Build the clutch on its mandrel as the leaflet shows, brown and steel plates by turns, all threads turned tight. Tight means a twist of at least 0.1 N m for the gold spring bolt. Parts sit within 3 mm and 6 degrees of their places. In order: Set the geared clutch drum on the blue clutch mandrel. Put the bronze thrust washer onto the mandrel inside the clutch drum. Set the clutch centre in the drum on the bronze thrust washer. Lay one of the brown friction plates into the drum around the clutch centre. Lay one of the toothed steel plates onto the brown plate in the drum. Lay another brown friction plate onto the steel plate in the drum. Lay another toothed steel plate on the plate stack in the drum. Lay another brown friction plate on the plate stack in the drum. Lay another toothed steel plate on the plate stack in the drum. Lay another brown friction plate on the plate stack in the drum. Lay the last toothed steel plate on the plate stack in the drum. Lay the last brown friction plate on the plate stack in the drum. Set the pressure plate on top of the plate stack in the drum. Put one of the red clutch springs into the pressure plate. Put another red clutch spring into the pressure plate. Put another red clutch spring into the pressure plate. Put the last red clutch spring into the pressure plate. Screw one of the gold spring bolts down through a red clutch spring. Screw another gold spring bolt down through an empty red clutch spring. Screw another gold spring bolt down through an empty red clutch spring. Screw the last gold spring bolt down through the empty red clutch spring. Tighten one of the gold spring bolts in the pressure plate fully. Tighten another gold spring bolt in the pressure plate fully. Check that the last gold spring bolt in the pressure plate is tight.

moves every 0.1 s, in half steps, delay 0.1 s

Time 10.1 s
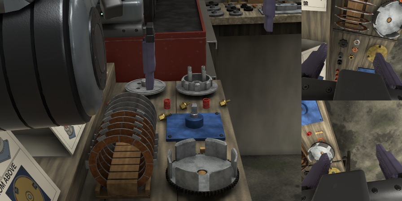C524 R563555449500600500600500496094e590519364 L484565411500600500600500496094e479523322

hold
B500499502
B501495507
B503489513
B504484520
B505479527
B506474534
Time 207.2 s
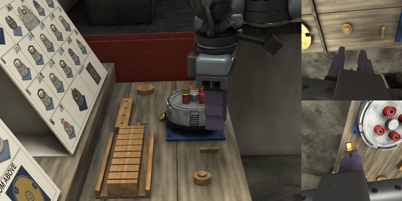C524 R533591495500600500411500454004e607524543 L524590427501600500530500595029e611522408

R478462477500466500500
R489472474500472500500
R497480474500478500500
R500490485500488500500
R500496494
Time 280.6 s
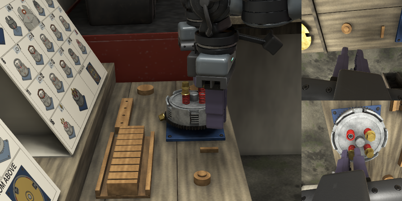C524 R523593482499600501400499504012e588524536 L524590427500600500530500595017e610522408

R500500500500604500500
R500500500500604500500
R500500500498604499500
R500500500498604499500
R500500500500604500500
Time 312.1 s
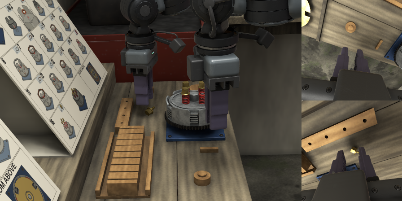C524 R491608497500600500525500597029e571520526 L524590427501600500485500599017e611522408

R500500500500608500500e502496471 L501510498500468500503
R500500500500608500500e499496481 L500510500500468500500
R499500502502608501500e498498491 L499510502500468500504
R500500500502608501500e499500498 L500510500500468500500
R500500500500602500497e500500500 L499508502500468500500
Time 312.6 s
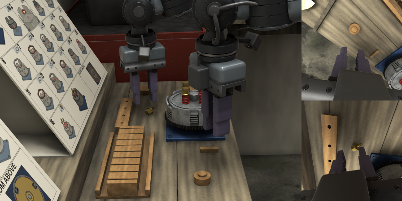C524 R492608497500600500599500517029e572519519 L524593427500600500451500587021e611522408

R505498504500576500500 L500508500500468500500
R510498507500548500494e514504502 L498510499500468500500
R512500508500534500500 L500510500500468500500
R512498510500530500500 L499508502499468502503
R512496508500530500497e516504503 L500510500499468502500
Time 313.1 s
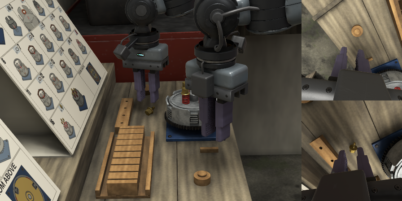C524 R494608498500600500591500460023e574520519 L524596427500600500426500568021e611522409

R512498508500530500495e517506507 L502510501501470502500
R514500510500530500500e516504503 L501504517502480513500
R512500508500530500500e513502498 L504498530503492526500
R511510505500526500500e507500496 L506494535506498531500e552484486
R507520504500518500500e501500496 L508494538507500531500
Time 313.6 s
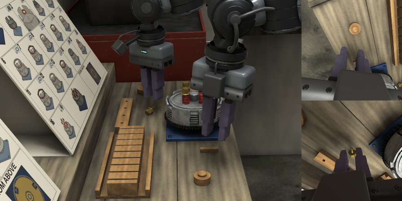C524 R497607500500600500576500435018e578521519 L524597432487599502416488552021e615521410

R501514502 L506494537509502532500
R499504502502502501497 L506494537511502533500
R500500500500500500497 L506492537514504531500
L506490535514506531500
L506492535516506530500
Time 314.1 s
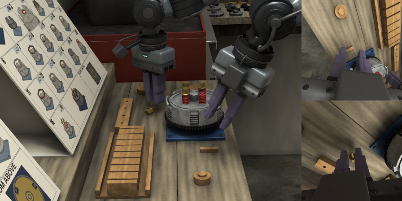C524 R498610501500600500572500431015e578521519 L526595442458590512425458551024e629516410

L506492537518508530500
L506490537518508530500
L508490536519508528500
L508490536521510527500
L507488533523510528500
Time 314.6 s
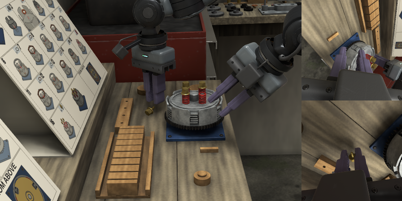C524 R498610501500600500572499431015e578521519 L528592452437571530444431546024e637511408

L507488531523508528500
L509488534523510528500
L509488534524510526500
L507488531524510526500
L507488531526510526500
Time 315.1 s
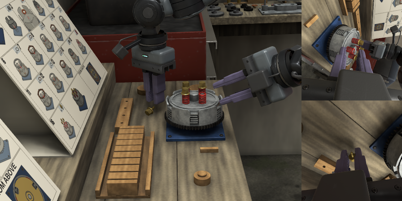C524 R498610501500600500572500431015e578521519 L530589461425544549468411533024e637511403

L508488529526508524500
L510488530526508524500
L510488530526510524500
L510488530526510524500
L510488530524508524500
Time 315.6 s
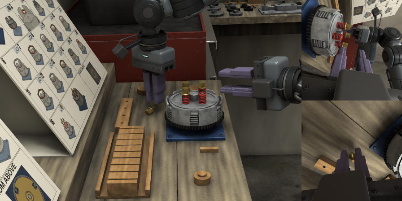C524 R498610501500600500572500431015e578521519 L533586470423512563493401510024e629515401

L512488531526508524500
L512488529526508524500
L510488528526508524500
L511488526525508522500
L506492516515506513500
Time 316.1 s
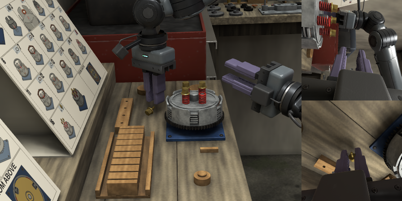C524 R498610501500600500572500431015e578521519 L536583478429478567516402485024e614521404

L503496505505502504500
hold
hold
R498512501
R498524501502502501500
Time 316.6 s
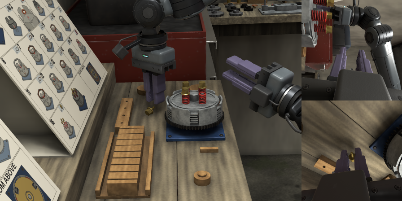C524 R498610501500600500572500431015e578521519 L537582479431473567520404481024e608523405

R500528500e490498505
R501524498e490500507
R499514502
R498504499
hold
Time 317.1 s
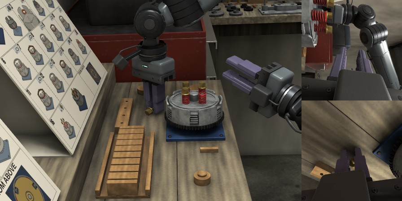C524 R497616501500600501572500430015e575520519 L537582479431473567519404481024e608523405

R500500500500500500485
hold
hold
hold
hold
hold
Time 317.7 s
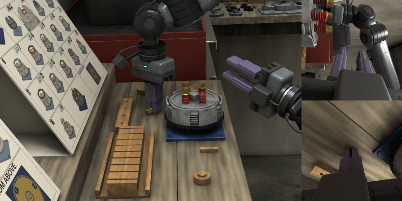C524 R497616501500600500572500430004e575520519 L537582479431473567519404481024e608523405

R500496500
R500476500
R500460500500492500500
R500470500500454500500
R502484499500418500500
R516466494500428500500
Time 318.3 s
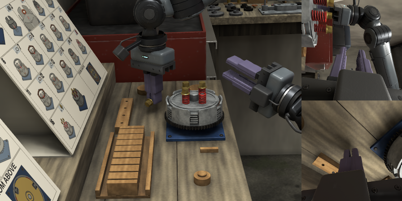C524 R497610501500600501581500442004e578522522 L537582479431473567519404481024e608523405

R529440488498456499500
R534442485498466499500
R533456489501468498500
R531470488501466498500
R529478488500466500500
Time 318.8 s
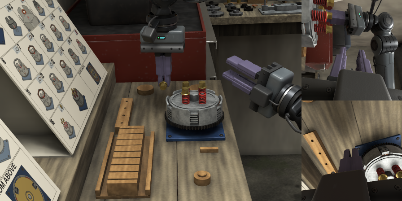C524 R503599498499600500599501484004e587524530 L537582479431473567519404481024e608523405

R527482487500466500500
R528484490500466500500
R526482489500466500500
R528482490501464498500
R529482488498464499500
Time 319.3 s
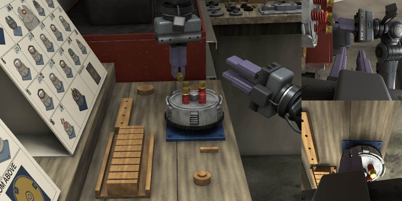C524 R512592495499600501598501521004e593525534 L537582479431473567519404481024e608523405

R529482488498466499500
R528482490500466500500
R526482489500464500500
R531480488501464498500
R534476485500466500500
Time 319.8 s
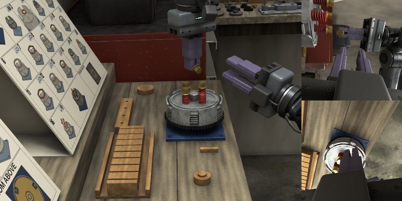C524 R520587492499600500585501553004e599525537 L537582479431473567519404481024e608523405

R537476480500472500500
R540480478501478498500
R523488484500488500500
hold
hold
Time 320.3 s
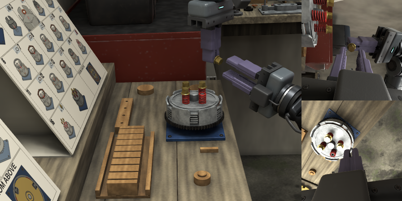C524 R529581487500600500570500571004e603524539 L537582479431473567519404481024e608523405

hold
L491496510
L482492520
L479490523
L483492516
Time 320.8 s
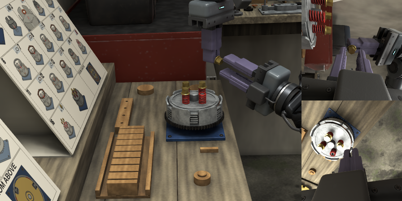C524 R529581487499600500570500571004e603524539 L535581481431473567519404481024e607523406

L489496509
hold
hold
L502500499500500500476
hold
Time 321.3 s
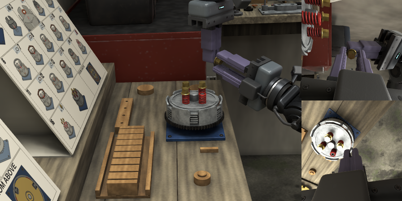C524 R529581487499600500570500571004e603524539 L532580484431473567519404481024e606523408

L500500500
hold
hold
hold
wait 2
R500500500500500500510
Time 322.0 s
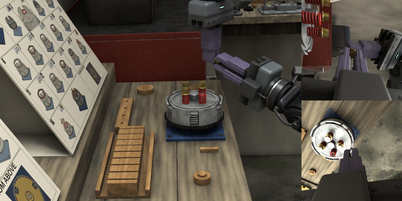C524 R529581487499600500570500571004e603524539 L533580484431473567519404481012e606523408

hold
hold
hold
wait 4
R491492518500494500500
R481486536500488500500
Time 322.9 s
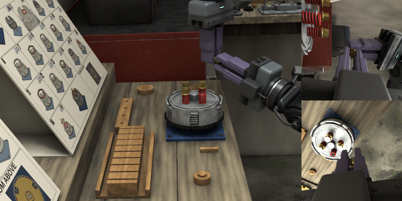C524 R529581487499600500570500571014e603524539 L533580484431473567519404481012e606523408

R485494544500480500500e513500485 L494500498493498488500
R495506544501472498500e518498489 L492500493486494475500
R503512545501466498500 L495502488484492470500
R503512545500464500500 L491504489482492468500
R503512545500466500500 L489504488482492468500
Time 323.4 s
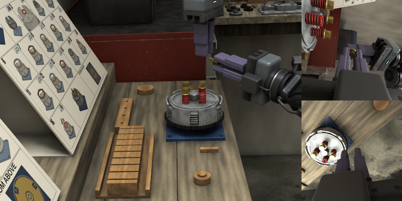C524 R526581498500600500553500585014e607524537 L531580483426489566505401489012e618520407

R503514545500466500500 L493502490484492470500
R503514545500464500500 L492502491484492470500
R503514545500464500500 L492502493482492470500
R503514545502464501500 L493502494482492470500
R505514545502466501503 L495502496484492468500
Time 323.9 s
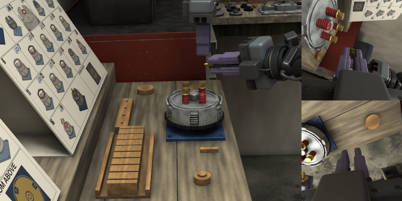C524 R527585511500600499521500598014e612523537 L528581480423523560476403505012e633514411

R503514547500466500500 L495502496484492468500
R503514545500466500500 L495502496482494470500e514490523
R503514545500464500500 L495500496482494470500
R504514543500468500503 L495500496484492470500
R503508526500480500500 L497500497484492470500
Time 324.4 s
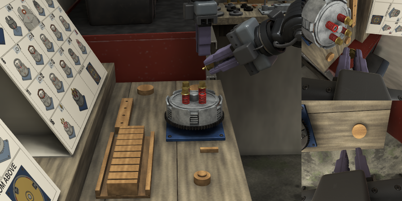C524 R528589524500600500487500599017e613523538 L527581478431554548448417517012e638510418

L497502495482492468500e489504524
L497500495482494468500e479514508
L495498494482494470500e469520506
L497500495482492470500e459522505
L497502495482492470500
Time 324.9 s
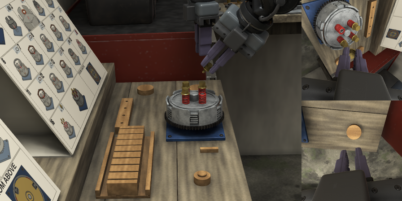C524 R529590527500600500478500598017e613523538 L526581477448578533424439524012e634512424

L496504493482492468500
L496506493484492468500e427530514
L494510492484494468500
L493512490482494468500
L490514491482494470500
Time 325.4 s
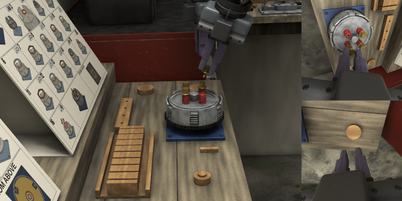C524 R529590527500600500478500598017e613523538 L525582475472594517409468525012e617519427

L488514490482492470500e368522474
L489518486484492470500e379512471
L490520485486494475500
L495514490492496485500
L499506498
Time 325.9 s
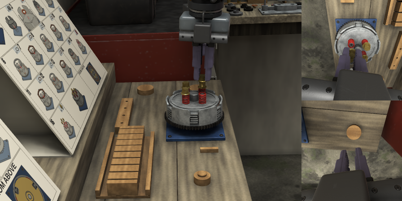C524 R529590527500600500478500598017e613523538 L523586473496600503403495522012e586524422

hold
hold
L498508499
L500518500
L502520501
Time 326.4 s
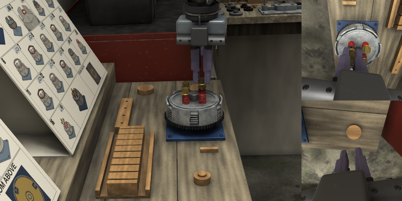C524 R529590527500600500478500598017e613523538 L523587473500600500402500521012e585524423

L502516501
L500512500
L500512500
L500508500
hold
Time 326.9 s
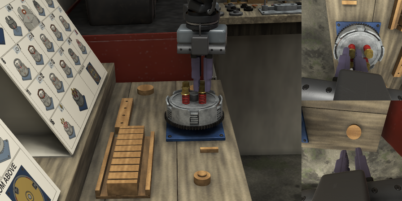C524 R529590527500600500478500598017e613523538 L523592473500600500402500521012e589523428

hold
L499504498499546502500
L498506499499590502500
L498506499500604500500
L498504499500606500500
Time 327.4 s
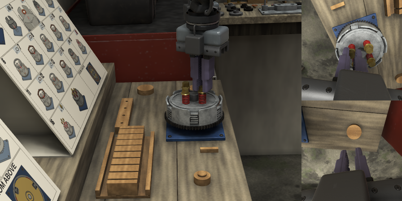C524 R529590527500600500478500598017e613523538 L523592473500600500420500560012e590524424

L498504499499606502500
L498506499499606502500
L496506499499608502500
L496506501499608502500
L498506501499606502500
